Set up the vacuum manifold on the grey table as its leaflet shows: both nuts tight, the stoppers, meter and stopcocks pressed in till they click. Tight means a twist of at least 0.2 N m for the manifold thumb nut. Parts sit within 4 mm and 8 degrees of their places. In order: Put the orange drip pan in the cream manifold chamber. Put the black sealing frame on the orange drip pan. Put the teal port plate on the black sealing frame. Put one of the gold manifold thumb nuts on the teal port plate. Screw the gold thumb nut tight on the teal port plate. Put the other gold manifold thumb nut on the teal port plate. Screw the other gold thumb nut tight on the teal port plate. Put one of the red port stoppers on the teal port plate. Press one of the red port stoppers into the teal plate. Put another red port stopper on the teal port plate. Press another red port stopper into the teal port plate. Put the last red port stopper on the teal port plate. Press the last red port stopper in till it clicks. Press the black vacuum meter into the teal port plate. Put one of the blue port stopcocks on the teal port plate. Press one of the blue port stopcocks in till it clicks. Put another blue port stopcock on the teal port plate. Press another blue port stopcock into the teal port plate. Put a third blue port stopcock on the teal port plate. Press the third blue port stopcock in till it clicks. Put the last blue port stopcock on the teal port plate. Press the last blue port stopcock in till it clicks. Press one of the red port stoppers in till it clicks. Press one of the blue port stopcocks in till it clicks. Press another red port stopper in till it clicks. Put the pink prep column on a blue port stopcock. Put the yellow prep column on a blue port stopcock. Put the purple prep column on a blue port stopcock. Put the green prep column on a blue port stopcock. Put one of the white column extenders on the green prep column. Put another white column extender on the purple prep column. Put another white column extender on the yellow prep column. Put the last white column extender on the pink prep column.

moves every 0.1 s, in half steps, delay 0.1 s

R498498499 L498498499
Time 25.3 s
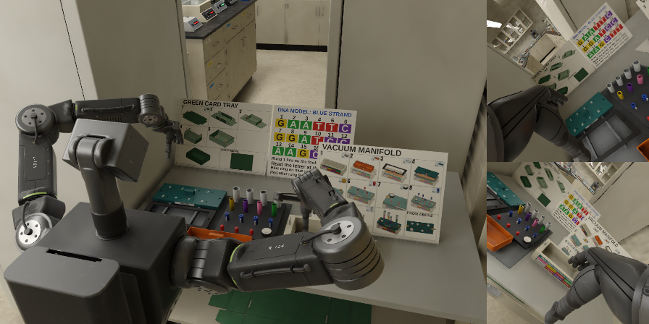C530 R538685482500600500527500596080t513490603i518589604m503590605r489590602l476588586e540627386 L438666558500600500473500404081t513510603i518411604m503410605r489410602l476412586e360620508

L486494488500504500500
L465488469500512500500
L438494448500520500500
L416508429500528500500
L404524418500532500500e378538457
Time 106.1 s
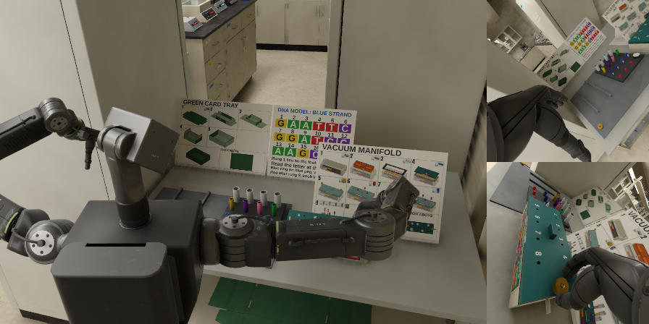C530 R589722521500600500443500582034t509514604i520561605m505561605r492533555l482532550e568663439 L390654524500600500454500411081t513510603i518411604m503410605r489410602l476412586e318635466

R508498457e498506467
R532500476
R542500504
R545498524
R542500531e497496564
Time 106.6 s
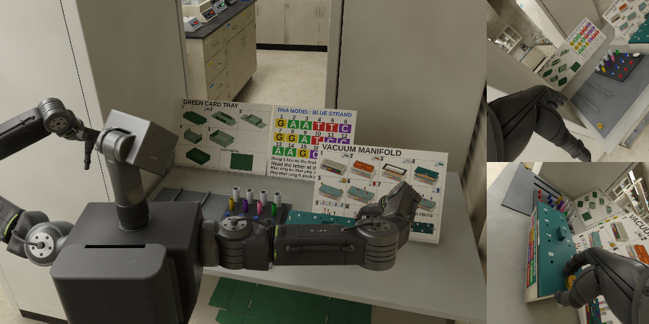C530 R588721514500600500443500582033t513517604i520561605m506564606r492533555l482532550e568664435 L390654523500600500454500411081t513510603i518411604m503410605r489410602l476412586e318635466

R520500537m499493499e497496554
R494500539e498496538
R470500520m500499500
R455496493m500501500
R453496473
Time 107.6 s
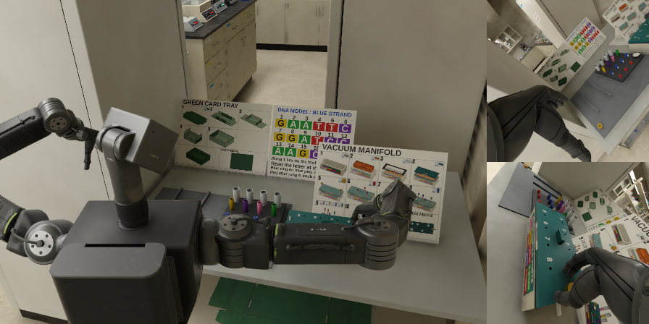C530 R586721515501600501443500582032t513517604i520561605m505562605r492533555l482532550e567664433 L390654523500600500454500411081t513510603i518411604m503410605r489410602l476412586e318635466

R544498523
R544500530m499495499
R527500530m499493499
R503502525
R478500507i499495499m500499500
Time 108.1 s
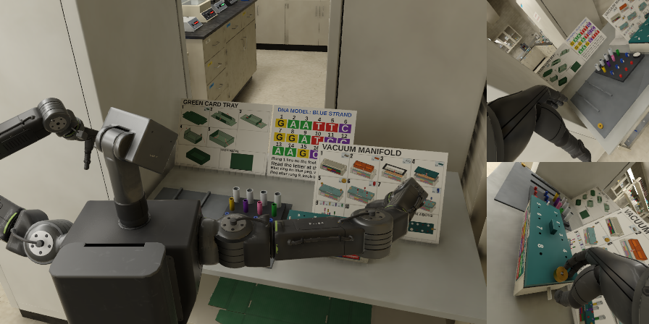C530 R594721519500600500442500582033t513517604i521565606m505562605r492533555l482532550e567664443 L390654524500600500454500411081t513510603i518411604m503410605r489410602l476412586e318635466

R465498489i499498500m500501500
R471498484i499500500
R485498489i500501500
hold
hold
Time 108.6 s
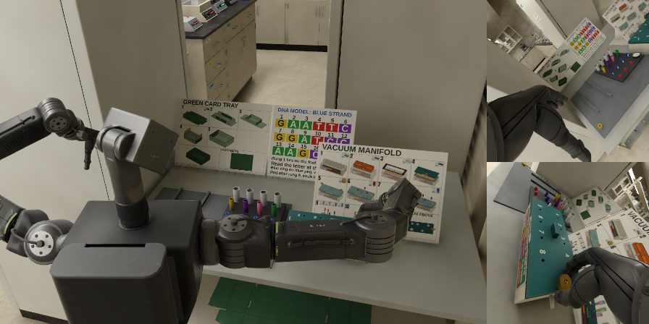C530 R590722519500600500443500582031t513517604i519561605m505561605r492533555l482532550e568664439 L390654523500600500454500411081t513510603i518411604m503410605r489410602l476412586e318635466

hold
Rt500502500i500498500m500497500
Rt500508500i500492500m500495500
Rt500504500i500491500
R500498497t500504500i500496500m500495500
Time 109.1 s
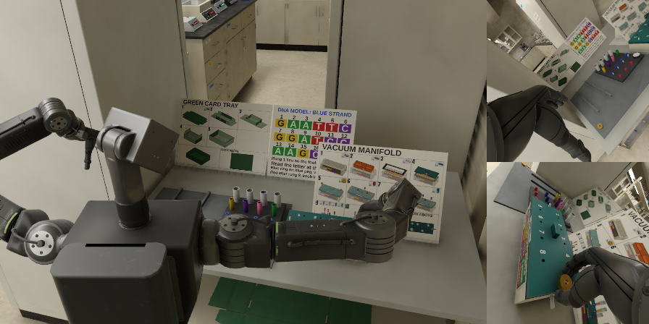C530 R590722519500600500443500582026t513520604i520559605m505559605r492533555l482532550e568664439 L390654523500600500454500411081t513510603i518411604m503410605r489410602l476412586e318635466

Rt500498500i500497500m500495500
Rt499500500i500499500m500499500
R499498498t500508498i499495499m500497498r500501499l500501499
Rt501517495i499491497m500493496r500500498l501500498
Rt502523492i498488496m500489495r500500497l501500498
Ri498488496l501500498
R499498498500508500500t502522492i498487496m499488496r500500498l501500498
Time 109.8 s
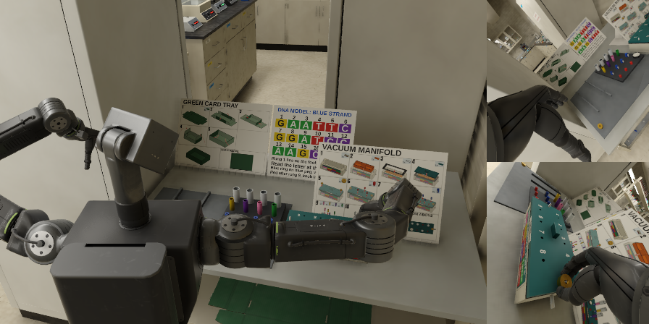C530 R590722519500600500443500582017t513524604i520553605m506555605r492534553l482533549e568664439 L390654523500600500454500411081t513510603i518411604m503410605r489410602l476412586e318635466

R499498498498546501500r500500498l500500498
R500498497497590500500r500500498l500500498
R499498496499616498500t503523491r500500498l500500498
R499498496502620499500e493496436
R500496497504588499500t507521493m500487495r500501498l500501498
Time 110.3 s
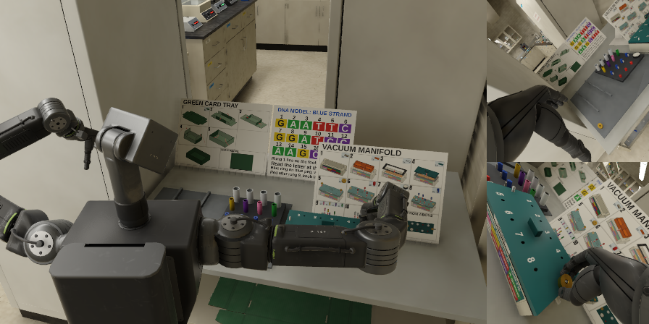C530 R589722519500600498492502600016t509525603i521552605m505556605r492533550l482533545e567663430 L390654523500600500454500411081t513510603i518411604m503410605r489410602l476412586e318635466

R502496499506548501500
Rt509519493i497490496m500488494
Rt510518494m499489495r500501499l500501499
Rt510517495i497492497
R502498496499504498500t510517495m499490496
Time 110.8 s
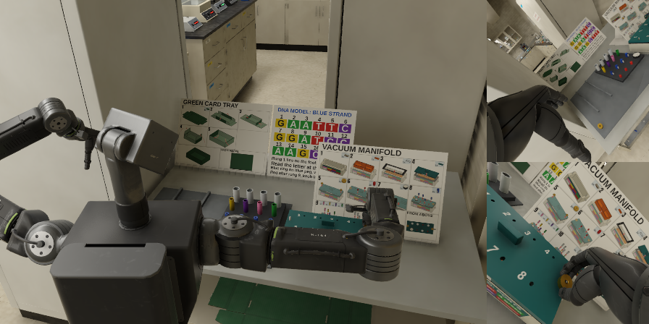C530 R589722519500600501522500598016t509525604i521552605m505555605r492535548l482534544e567663425 L390654523500600500454500411081t513510603i518411604m503410605r489410602l476412586e318635466

R502498496497534500500t510517494i497491497m500490496r499501499l500501499
R499500496497574500500t510518494
R500498497500580500500i497489496
R502498496502554499500t510519493m500488495
Rt511520493i496488496m500487495
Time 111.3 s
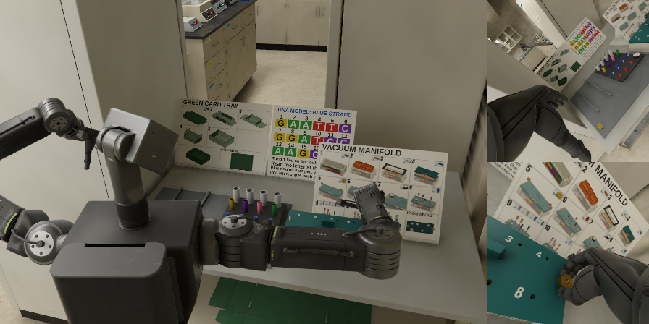C530 R589722519500600500555500584016t509525604i522552605m505556605r491536547l482535543e567662426 L390654524500600500454500411081t513510603i518411604m503410605r489410602l476412586e318635466

R502498496t511521492
Rt512521492i496488495
R502498496500502500500
R502498496500530500500t513520493
R502500496498574501500
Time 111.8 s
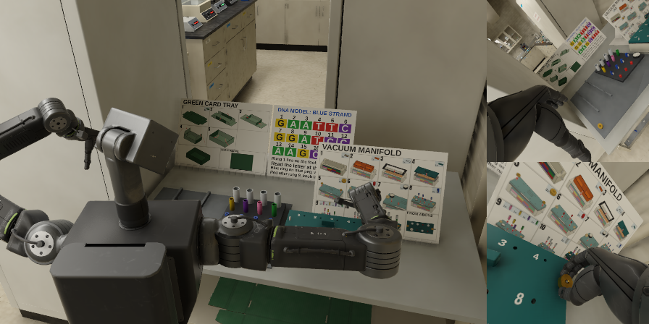C530 R589722519500600500560500580016t509525604i521552605m505556605r491536547l482535543e567662426 L390654524500600500454500411081t513510603i518411604m503410605r489410602l476412586e318635466

R502498496500584500500
R504498495500558497500
Ri497489496m499485494
R501496492500508500500t493513495i499494498m499489496
Rt491506498i499496499m500492497
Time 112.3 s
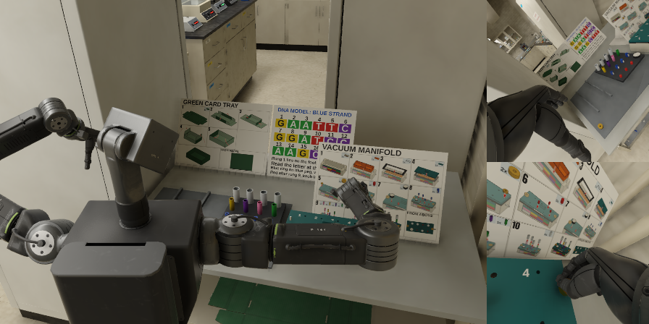C530 R590722519501600501587499550000t524539600i519546603m505551604r491536547l482535543e567663431 L390654524500600500454500411081t513510603i518411604m503410605r489410602l476412586e318635466

Rt491503499i499496499m500494498
Rt491499501i500497500m500496499
Rt493496502i500498500m500496499
R496500495t493494502i500500501m500498499r500500501l500500501
R496502495t492488503i500506501m500504500r500498502
Rt491480504i501513501m500510500r500499505l501497504
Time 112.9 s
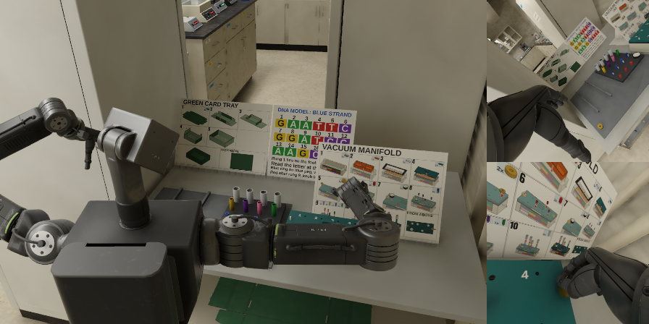C530 R590722519501600501587499549000t522538600i519547605m505551605r491536547l481535543e567663432 L390654524500600500454500411081t513510603i518411604m503410605r489410602l476412586e318635466

R495500494498498501500t491478504i501514500m500511500r500499507l501498506
R495498494t489474504
Rt488473504m500504501r500500504l500500503
Rt490483500
Rt498497500l500500501
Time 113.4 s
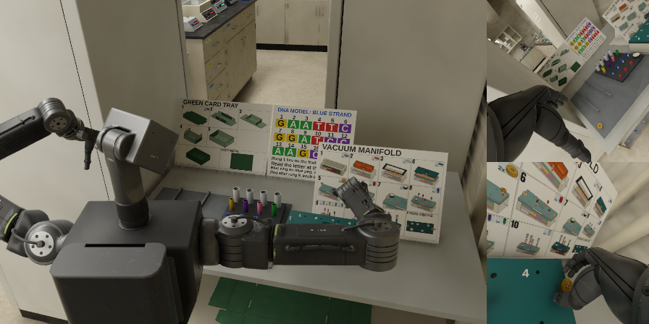C530 R590721518500600500587500549037t511512604i520562605m505562605r491534555l482533549e567663432 L390654523500600500454500411081t513510603i518411604m503410605r489410602l476412586e318635466

Rt502505500
Rt504508500
hold
R498498497
R498498497500472500500
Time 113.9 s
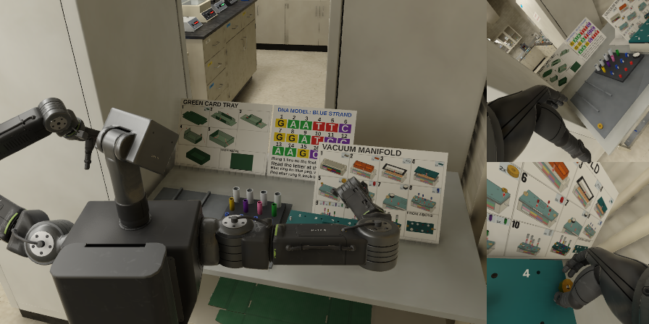C530 R590722519500600500587500549034t512516604i520562605m505563606r491534556l482533550e567663432 L390654523500600500454500411081t513510603i518411604m503410605r489410602l476412586e318635466

R499498498500426500500e496502461 Le500498500
R499498498500392500500
R500498497503380500500
R499498498503378500500m501498499
R498496501503380500500m503496498
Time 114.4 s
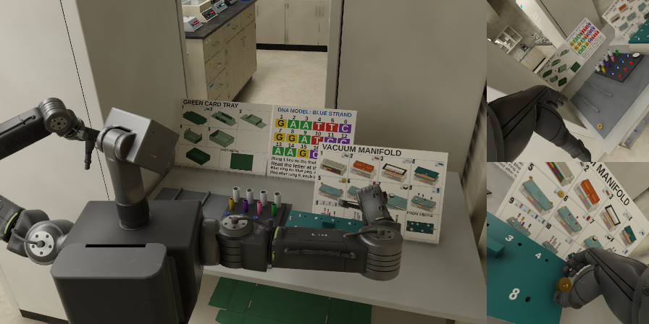C530 R590722518500600498540502591036t513516604i520563605m502565606r491534556l482533550e567663426 L391654523500600500454500411081t513510603i518411604m503410605r489410602l476412586e318634466

R492496506504390499500m504496499
R488494507506426501500m505497499
Rm501499500
Rt500503500m500501500
hold
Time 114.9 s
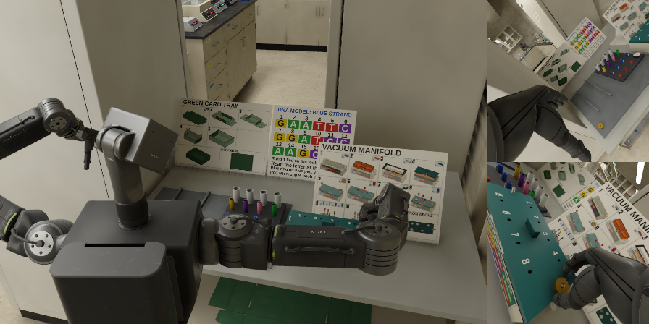C530 R590722519500600500482500598035t512513604i520562605m506561605r491534556l482533550e567663429 L390654524500600500454500411081t513510603i518411604m503410605r489410602l476412586e318635466

R499498498t500504500
Rt500499500i500505500m500505500
Rt500498500
Rt500497500
hold
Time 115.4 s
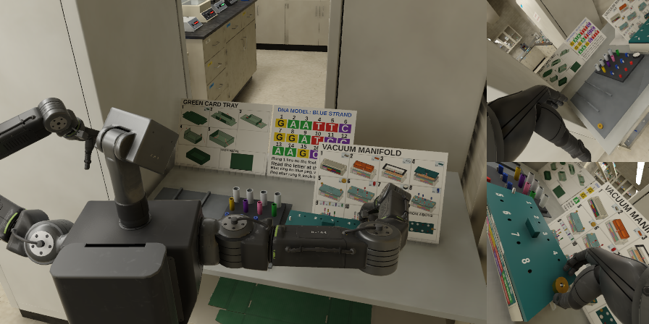C530 R590722519500600500482500598040t513513605i520566605m506566605r491534556l482533550e567663430 L390654523500600500454500411081t513510603i518411604m503410605r489410602l476412586e318634466

R498490497
R494464499
R482440503500498500500
R452428515500496500500
R421432524500492500500
